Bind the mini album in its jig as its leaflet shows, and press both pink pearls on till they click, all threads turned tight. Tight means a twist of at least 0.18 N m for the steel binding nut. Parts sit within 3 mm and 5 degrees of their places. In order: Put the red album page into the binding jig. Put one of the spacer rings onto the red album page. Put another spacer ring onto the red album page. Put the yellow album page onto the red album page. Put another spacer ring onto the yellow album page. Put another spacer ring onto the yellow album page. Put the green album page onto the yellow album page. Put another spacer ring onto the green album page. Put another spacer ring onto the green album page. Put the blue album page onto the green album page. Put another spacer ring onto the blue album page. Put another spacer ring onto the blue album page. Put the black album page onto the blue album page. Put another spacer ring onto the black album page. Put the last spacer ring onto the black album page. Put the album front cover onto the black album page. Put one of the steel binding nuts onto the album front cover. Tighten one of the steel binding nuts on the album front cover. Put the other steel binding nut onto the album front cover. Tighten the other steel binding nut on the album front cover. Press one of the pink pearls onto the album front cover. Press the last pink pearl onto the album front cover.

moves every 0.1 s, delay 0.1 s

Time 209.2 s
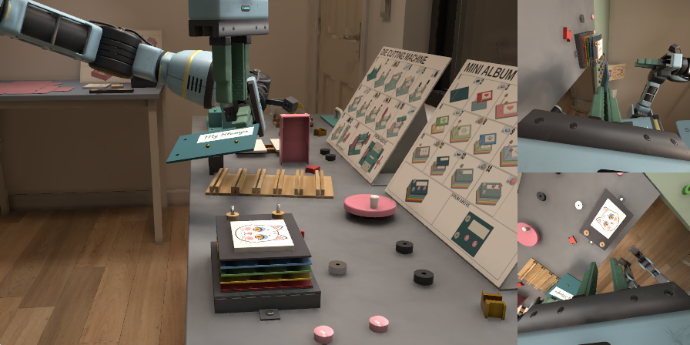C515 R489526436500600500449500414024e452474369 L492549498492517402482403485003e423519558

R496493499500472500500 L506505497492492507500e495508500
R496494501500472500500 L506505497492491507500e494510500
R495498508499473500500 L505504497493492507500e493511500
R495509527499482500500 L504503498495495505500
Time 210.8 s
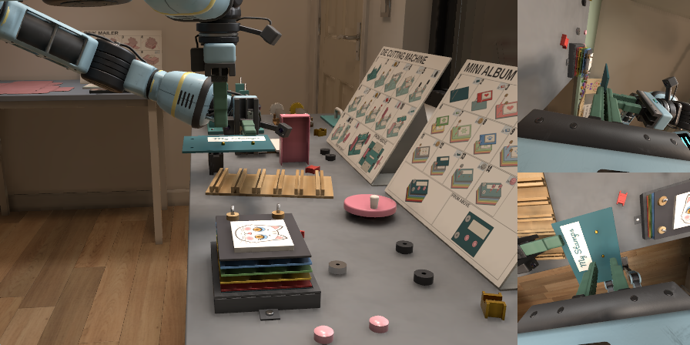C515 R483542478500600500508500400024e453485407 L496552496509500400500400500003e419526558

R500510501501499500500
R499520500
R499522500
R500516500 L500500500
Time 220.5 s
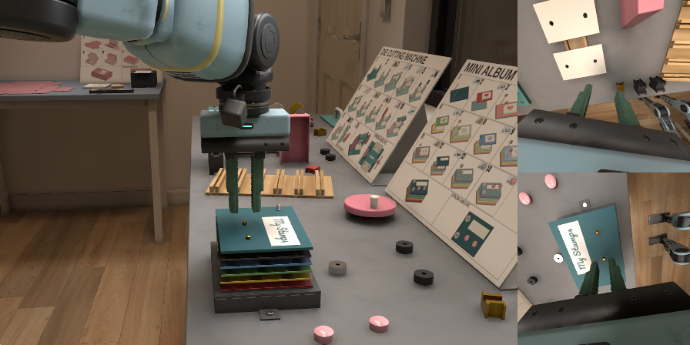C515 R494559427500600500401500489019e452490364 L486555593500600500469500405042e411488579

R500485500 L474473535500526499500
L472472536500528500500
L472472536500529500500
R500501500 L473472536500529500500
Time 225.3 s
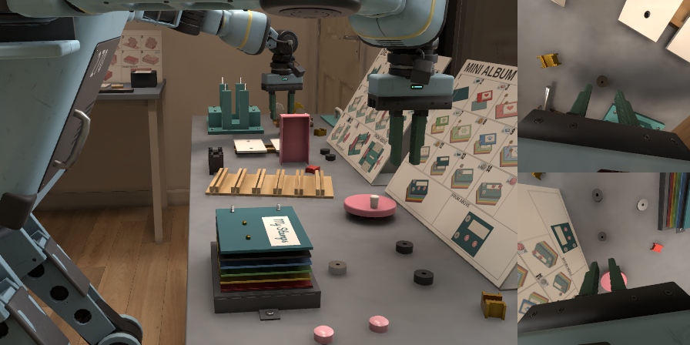C515 R554552454500600500401500489019e511487390 L518573655500600499405500470042e455498615

hold
hold
L502514500
L503528500501500501500
L503530499
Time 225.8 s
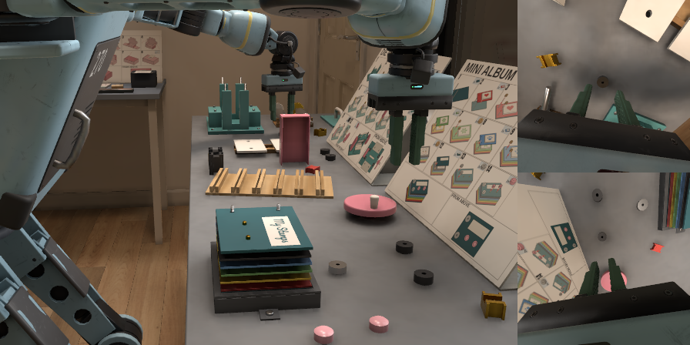C515 R553552454500600500401500489019e511487390 L518575655500600500405500469042e456499614

L501523500
L500513500
hold
hold
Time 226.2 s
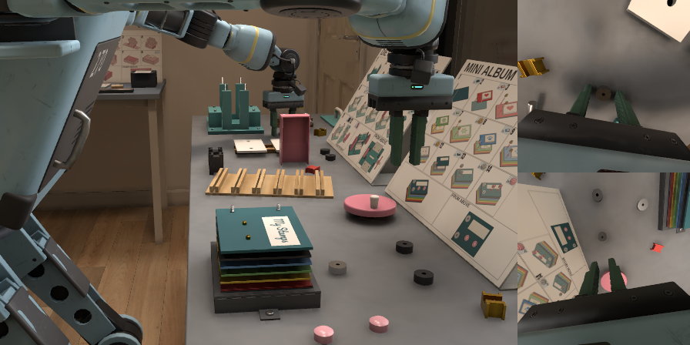C515 R554552454500600500401499489019e511487390 L519585654500600500405500470042e461505611

L500501500
hold
hold
hold
L500500500500500500460
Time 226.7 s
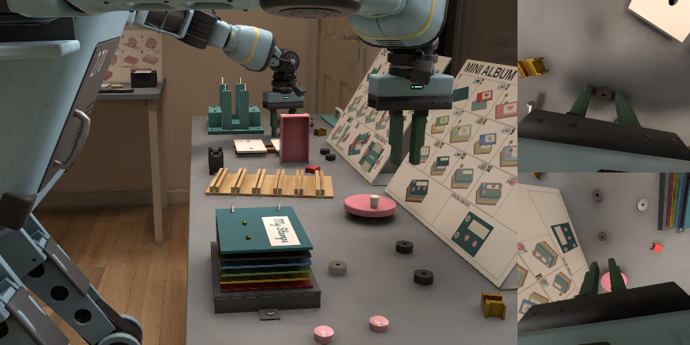C515 R553552454500600500401500489019e511487390 L519586654500600500405500470042e461505611

L500500500500500500460
L500500500500500500465
hold
hold
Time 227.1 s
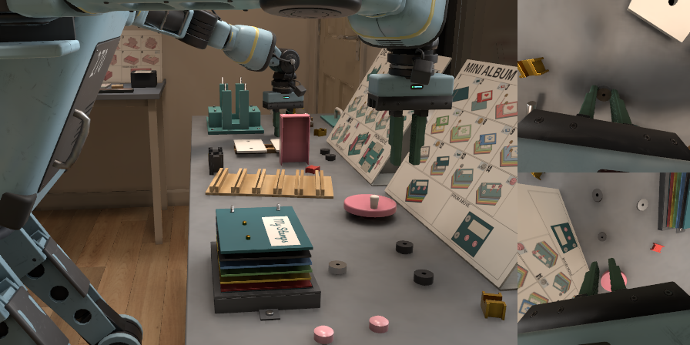C515 R553552454500600500401499489019e511487390 L519586654500600500405500470024e461505611

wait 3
L500484500
L501466500
L500451500
L499444500e485470511
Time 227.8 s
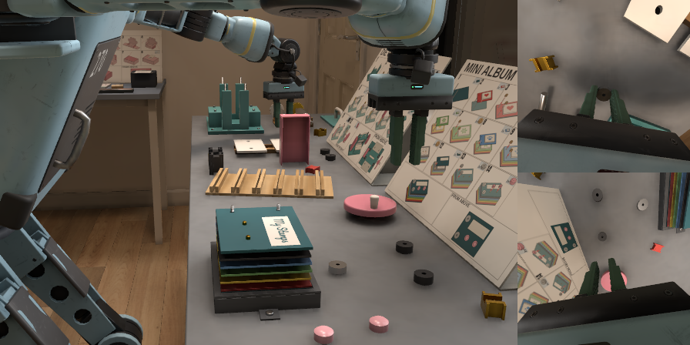C515 R554552454500600500401499489019e511487390 L519576654500600501405500470024e458501613

L499440500
L500440499
R501500499 L500441496499501500500
R502500498 L500446490499503500500
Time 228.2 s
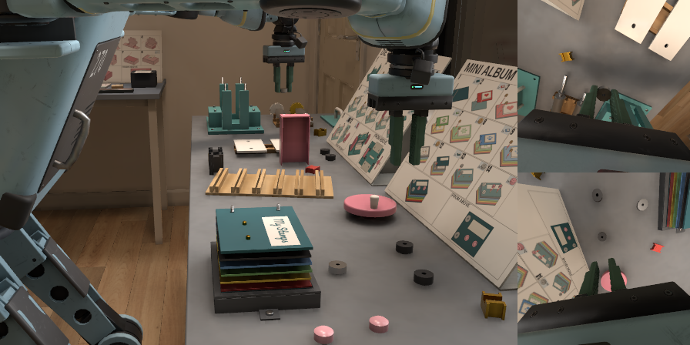C515 R554552454499600500401499489019e511487390 L519550654500600500405500470024e452489617

R503500496 L501464473500508500500
R505500494 L502483455500513501500
R506500492 L502496445500516501500
R507500491 L502503441499517500500e488499504
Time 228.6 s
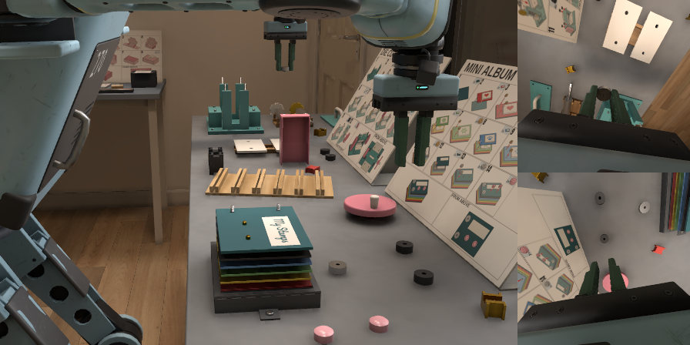C515 R555552452500600500401499489019e511487390 L519536640500600501401500484024e446484619

R507500491 L502507439499517500500e492498502
R506500491 L502508439499517500500
R506500491 L502508439499517500500
R507500491 L502507439499517500500
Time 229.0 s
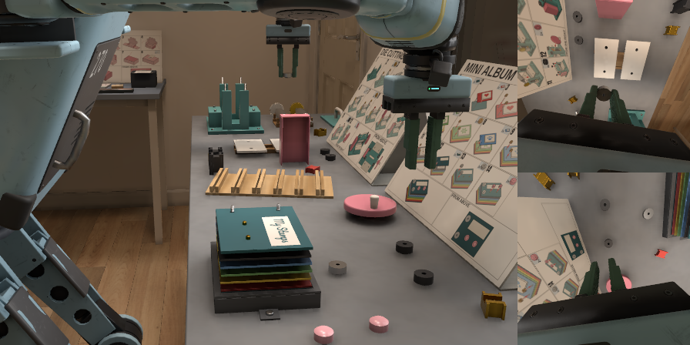C515 R558552448499600500401499489019e511487388 L519539614500600501400500509024e442483620

R507500491 L502507440499517501500
R507500491 L502507439499517501500
R507500492 L502507439499517500500e523498491
R507500492 L502507440500517500500e525495489
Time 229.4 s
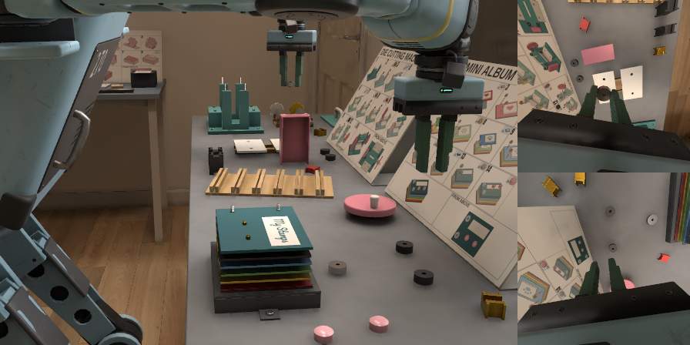C515 R561552444499600500401499489019e510488387 L520542588500600500406500535024e448484618

R506500491 L502507440500517500500
R506500491 L501507440499517500500
R507501491 L501507440499517500500
R507499491 L502506440499517500500e535499477
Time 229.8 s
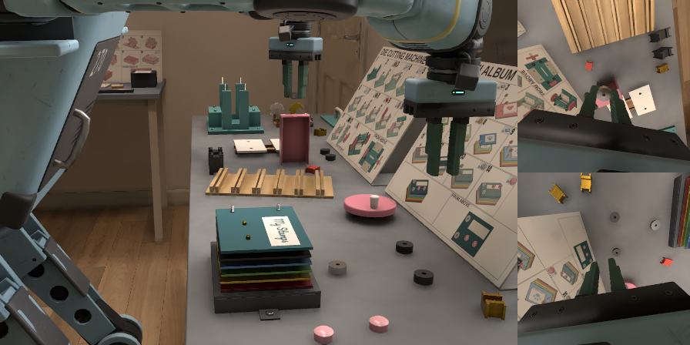C515 R564553440499600500401499489019e510488386 L520544561500600500418500557024e461483612

R506499491 L502506440500516500500e537498472
R507499491 L502505440500516500500e537499468
R507499492 L502505440499517500500e535501466
R506502492 L501507441499517500500e534503462
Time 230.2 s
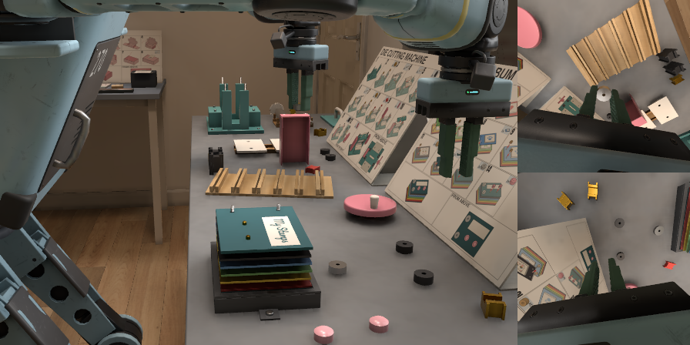C515 R567552436500600500401500489019e510488385 L521547535500600500435499576024e476482600

R507500492 L501506441500517500500e532502459
R507499491 L502506440500517500500
R506500491 L502506440500516500500
R506501491 L501506441499516500500
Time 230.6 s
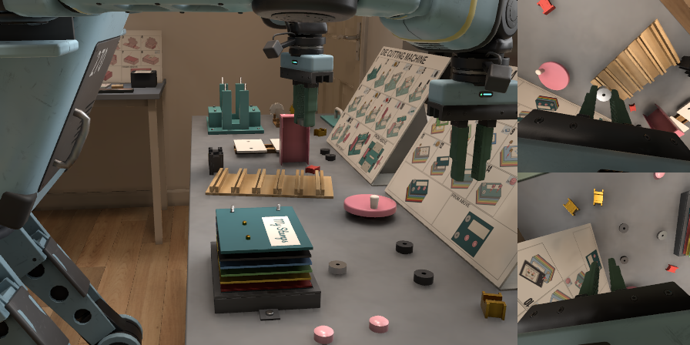C515 R570552433500600500401500489019e509488385 L521550509499600500457499590024e491484582

R507500492 L501506441499517499500
R507499492 L502506441500517499500
R506500492 L501506441500517500500
R506500492 L501506443499516500500e508502447
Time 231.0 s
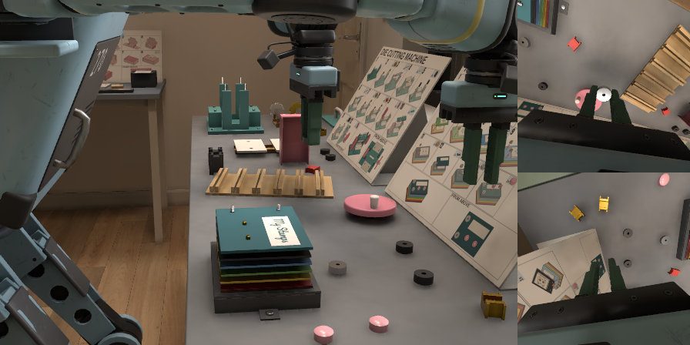C515 R573552429500600500401500489019e509488385 L522553483499600501481499598024e500487559

R505500493 L501504454499513499500e504502456
R504500495 L501502467500509499500
R502500498 L500501483500505500500
L500501495
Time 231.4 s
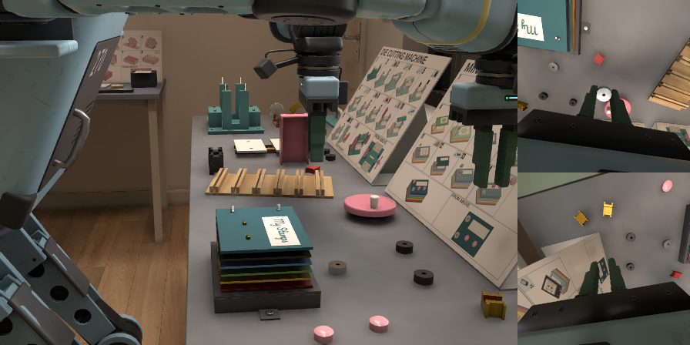C515 R575552426500600500401500489019e510489386 L522554465500600501499499600024e502488539

hold
hold
hold
B496496500
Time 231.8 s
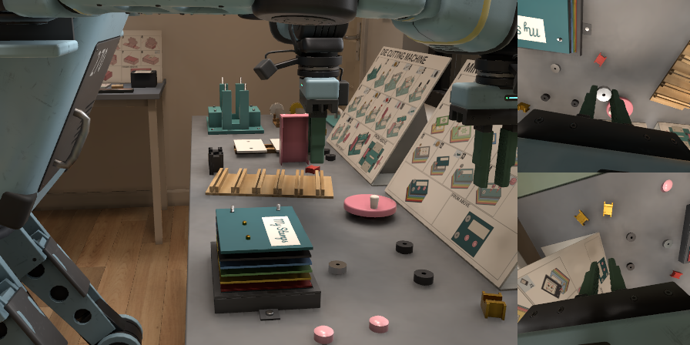C515 R575552426500600500401500489019e510489386 L522554464499600500499500600024e502489538

B488489500
B480481500
B474474500
B470471500
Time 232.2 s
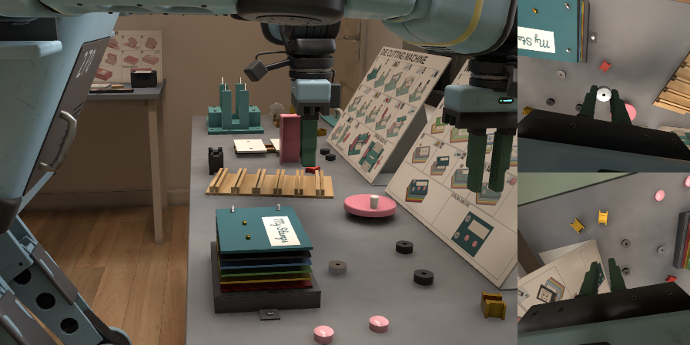C515 R570552420500600500401500489019e506489381 L516555458499600500499500600024e497489533

B469470500
B471472500
B475476500
B482483500
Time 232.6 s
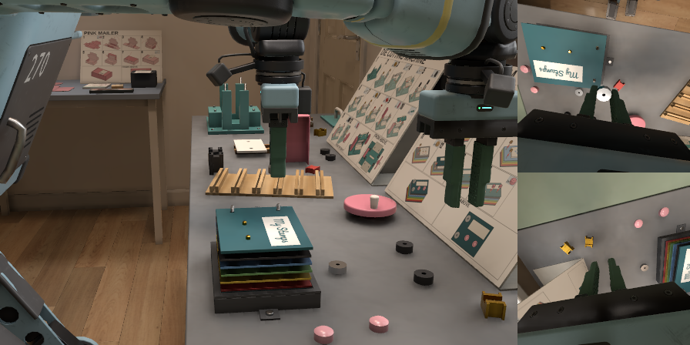C515 R557552406500600500401500489019e494489367 L504554444500600500499500600024e486489519

B491491500
L502501502499500500500
hold
L501500501
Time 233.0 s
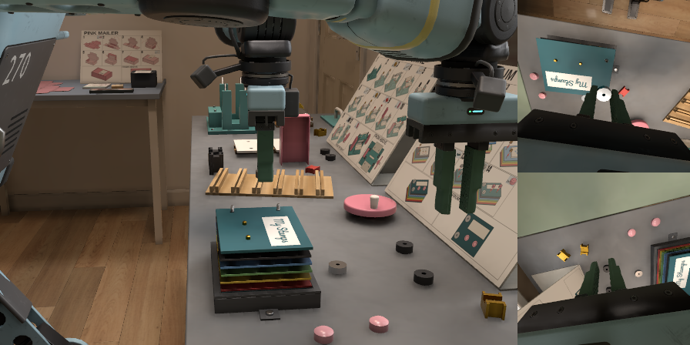C515 R554552402500600500401500489019e489489361 L501555440500600500499500600024e481489513

hold
hold
hold
hold
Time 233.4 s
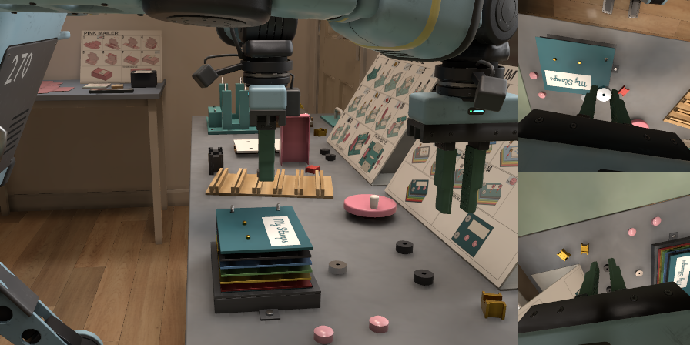C515 R555552402500600500401500489019e490489361 L501554440500600500499500600024e481489514

L501507500
L502514500
L502515501
L502512501
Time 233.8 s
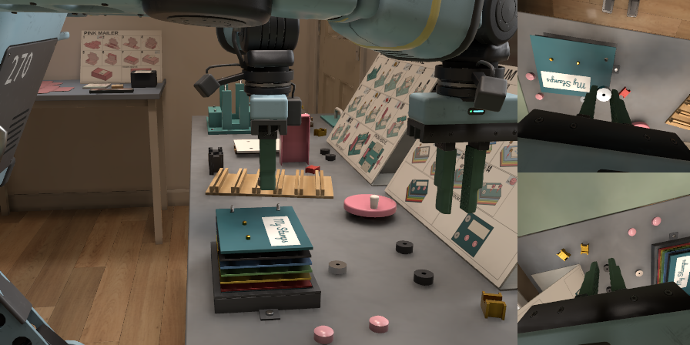C515 R555552402500600500401500489019e489489361 L502558440500600500499500600024e481491513

L501507501
hold
hold
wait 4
L507503499
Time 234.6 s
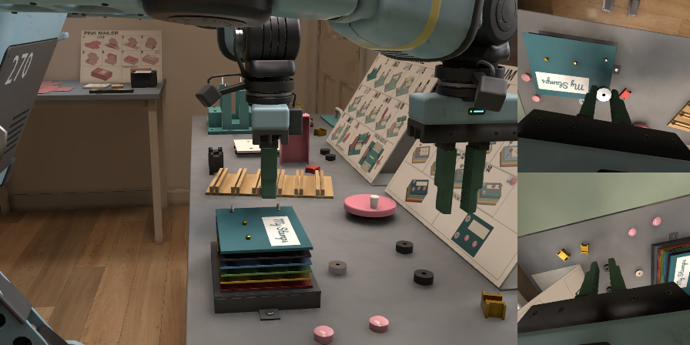C515 R555552402500600500401500489019e489489361 L502561441500600500499500600024e481492513

L513507499
L510507499
L504505499
L500505500
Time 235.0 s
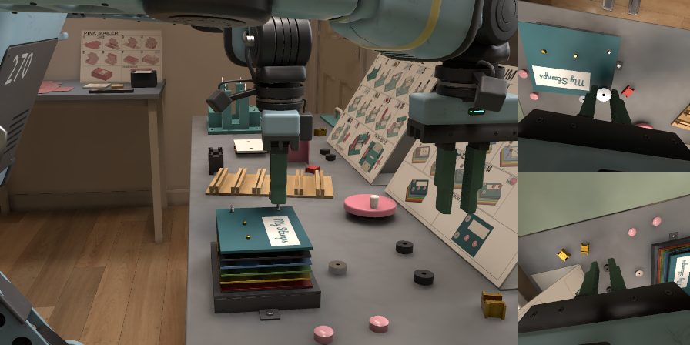C515 R555552402500600500401500489019e489489361 L506563440499600500499500600024e481494512

L500506500
L500505500
hold
L500501500
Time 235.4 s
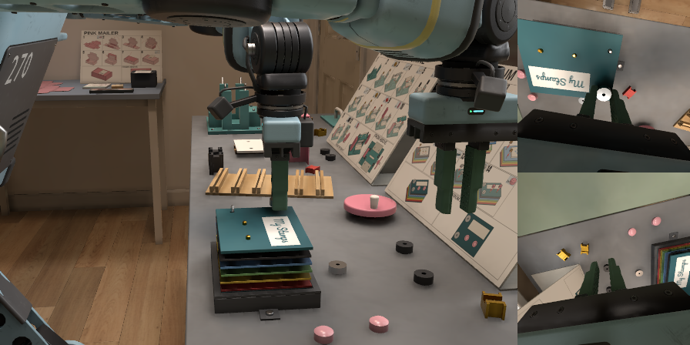C515 R555552402500600500401500489019e489489361 L506565440500600500499500600023e481495511

hold
hold
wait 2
L500500500500514500500
L500500500500529500500
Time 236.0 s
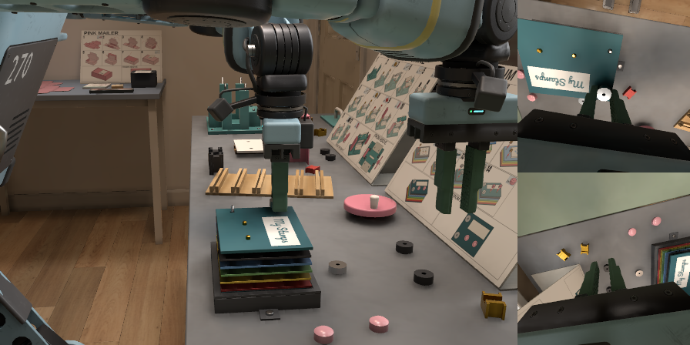C515 R555552402500600500401500489019e489489361 L506565440500600500502500600023e481495511

L500500500500542500500
L500500500500550500500
L500500500500554500500
L500500501500555500500
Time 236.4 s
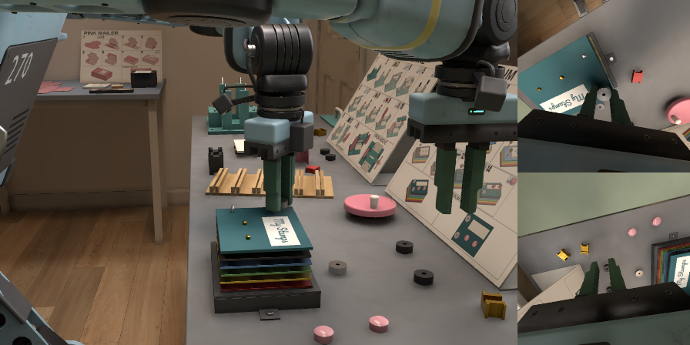C515 R555552402500600500401500489019e489489361 L506565440500600500563501578023e481495511

L500500501500555500500
L500500501500555499500
L500500501500555499500
L501500501500555500500
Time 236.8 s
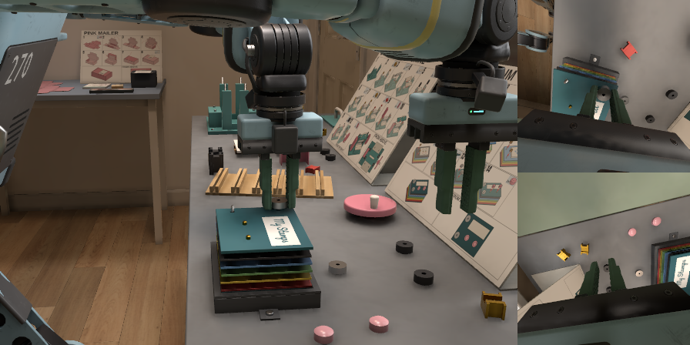C515 R555552402500600500401500489019e489489361 L506565440500600499600500505023e481495511

L501500501500555500500
L501500501500555499500
L501500501500555499500
L501499501500556499500
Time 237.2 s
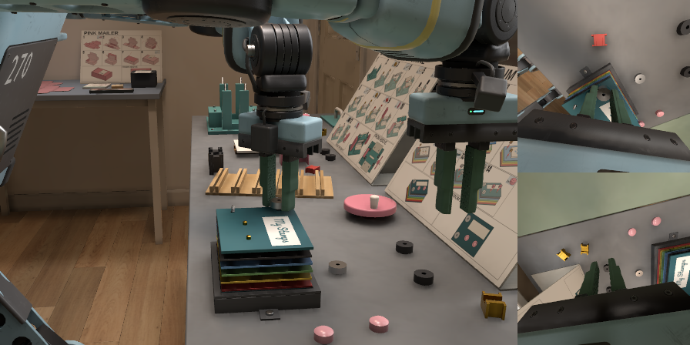C515 R555552402500600500401500489019e489489361 L506565440499600499571500430023e481495511

L501499500500555499500
L501499500500555499500
L501499500500555500500
L501499500500555500500
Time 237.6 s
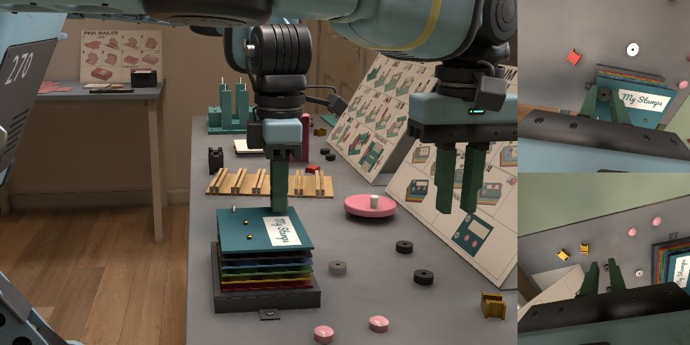C515 R555552402500600500401500489019e489489361 L506565440500600499495499400023e481495511

L500499500500555499500
L500499500500554499500
L501499499500544500500
L500500499500532500500
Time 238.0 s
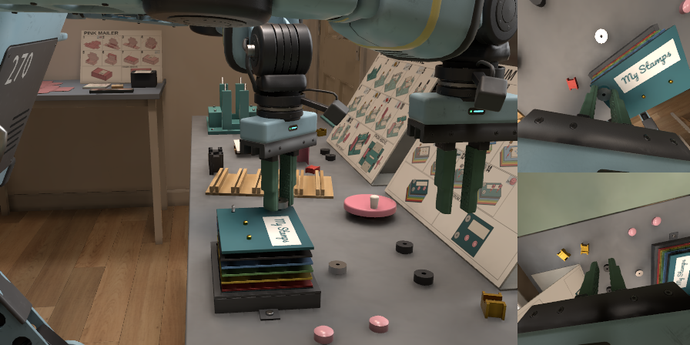C515 R555552402500600500401500489019e489489361 L506565440499600500425499434023e481495512

L500500499500517499500
hold
hold
L500500500500495500510
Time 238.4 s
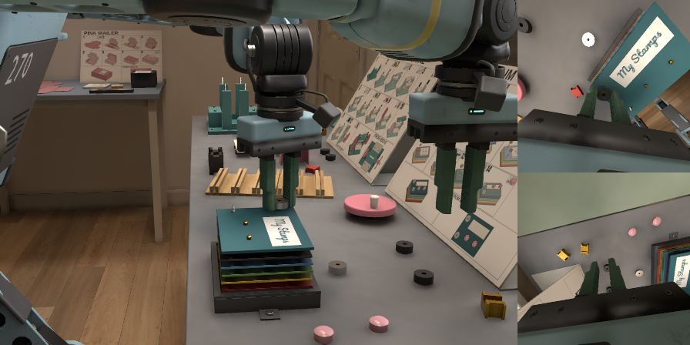C515 R555552402500600500401500489019e489489361 L506565440500600500413499451023e481495511

L500500500500486500500e500496499
L500499500500469500500
L500499500500454500500
L500501500500447500500
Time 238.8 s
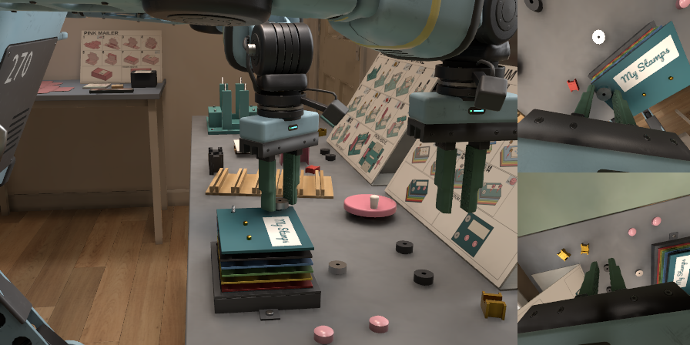C515 R555552402500600500401500489019e489488361 L506565440499600500434499425033e481494511

L500501500500445500500
L500500500500445500500
L500500500500445500500
L500500500500445500500
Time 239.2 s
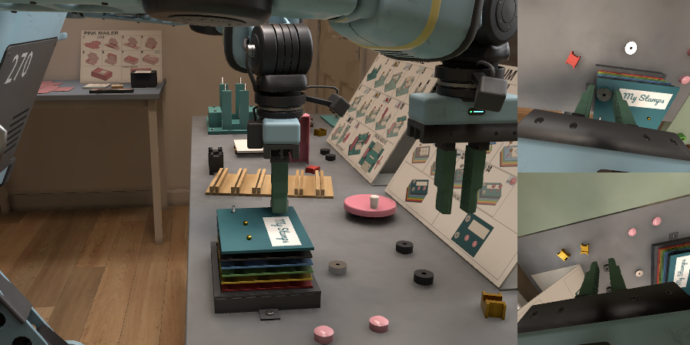C515 R555552402500600500401500489019e489489361 L506565440500600500510500400033e481495511

L500500500500445501500
L500500500500445501500
L500500500500445500500e501497500
L500500500500445500500
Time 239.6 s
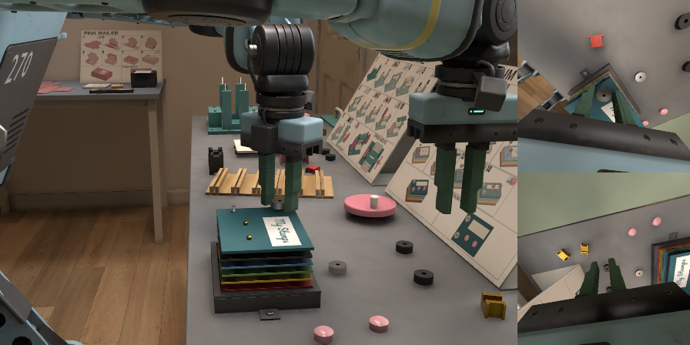C515 R555552402500600500401500489019e489489361 L506565440499600500580501441033e481495511

L500499500500445500500
L500499500500444500500
L500500500500444500500
L500501500500445500500
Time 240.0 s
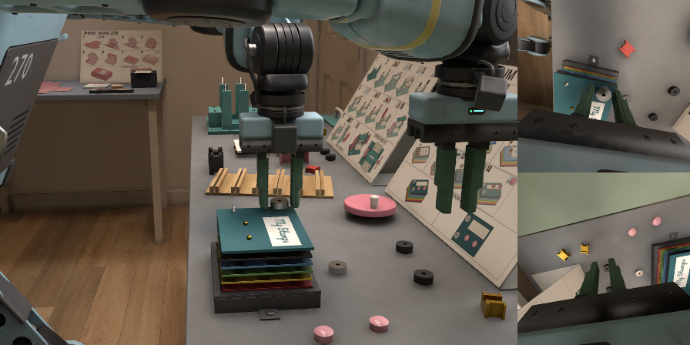C515 R555552402500600500401500489019e489489361 L506565440499600499598501520033e481495511

L500500500500445500500
L500500500500445500500
L500500500500445500500
L500500500500445500500
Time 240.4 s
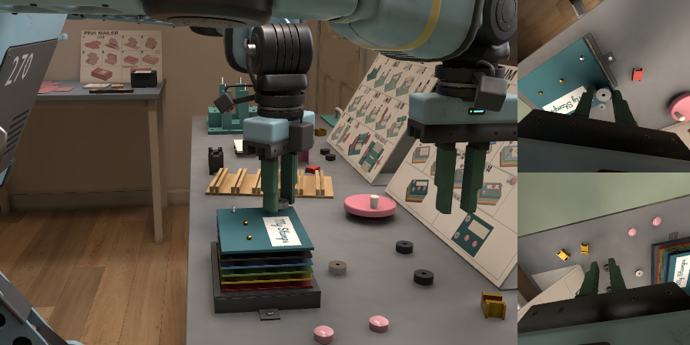C515 R555552402500600500401500489019e489489361 L506565440500600499551501586033e481495511

L500500500500445500500
L500500500500445500500e500498499
L500500500500445501500
L500500500500445501500
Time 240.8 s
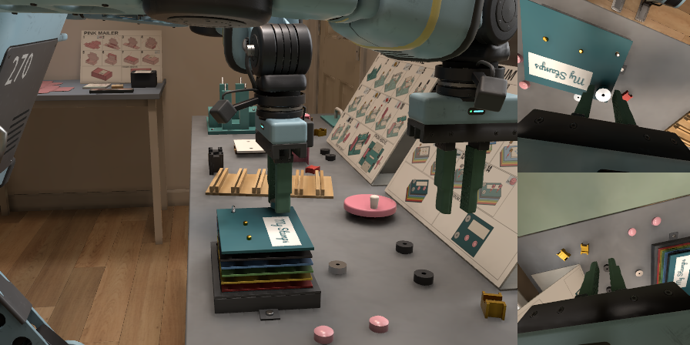C515 R555552402500600500401500489019e489489361 L506565440500600499471501596033e481495511

L500501500500445500500
L500500500500445500500
L500499500500446500500
L500499500500455500500
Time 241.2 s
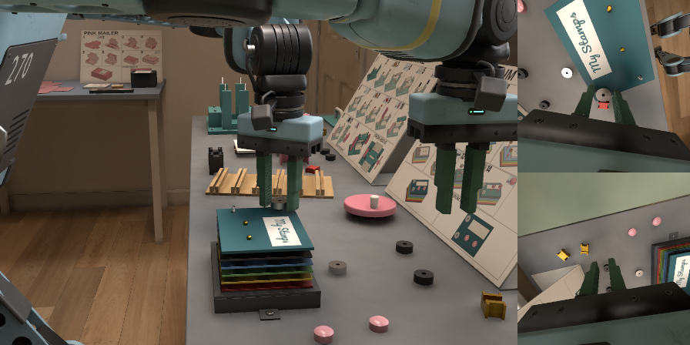C515 R555552402500600500401500489019e489489361 L506565440500600499410500543033e481496511

L500500500500466500500
L500501500500481500500
hold
L500500500
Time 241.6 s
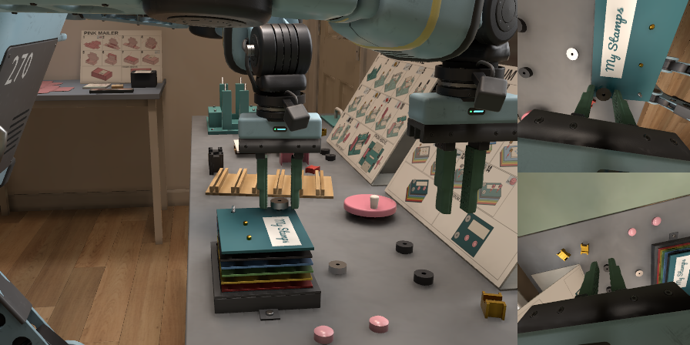C515 R555552402500600500401500489019e489489361 L506565440500600500400500502033e481496511

hold
L500500500500501500467
L500500500500505500500
L500500500500513500500
L500500500500531500500
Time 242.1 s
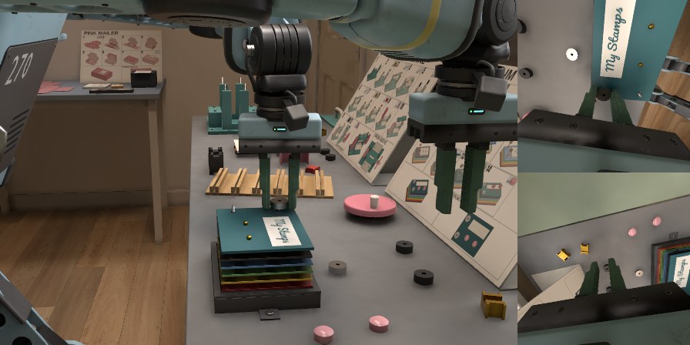C515 R555552402500600500401500489019e489489361 L506565440500600500400500505025e481496511

L500500500501547500500e500495499
L500500500501554500500
L500500500501555500500
L500500500500555500500
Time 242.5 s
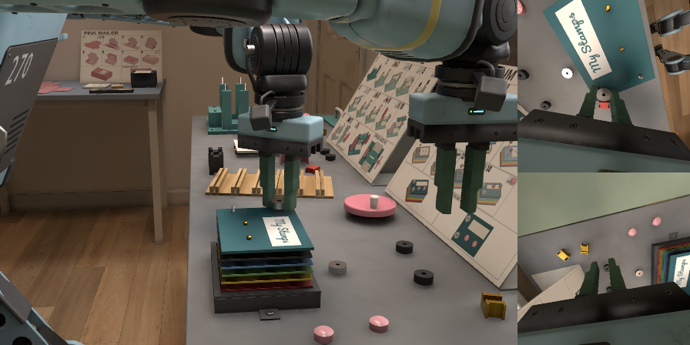C515 R555552402500600500401500489019e489489361 L506565440500600500422500562024e481495511

L500500501500555500500
L500500501501555500500
L500500500501555500500
L500500500501555500500
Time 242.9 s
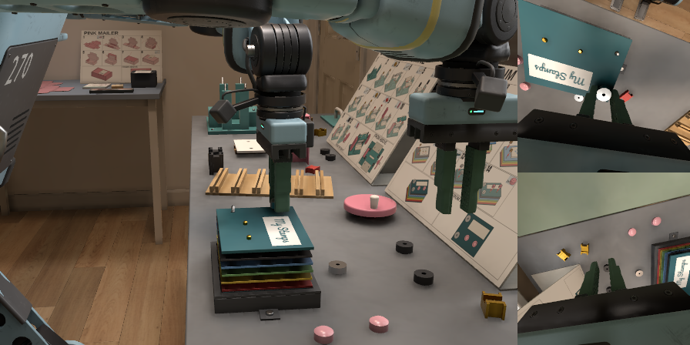C515 R555552402500600500401500489019e489489361 L506565440500600500493500600024e481495511

L500500500500555500500
L500500501500555500500
L500500501501555499500
L500500500501555499500
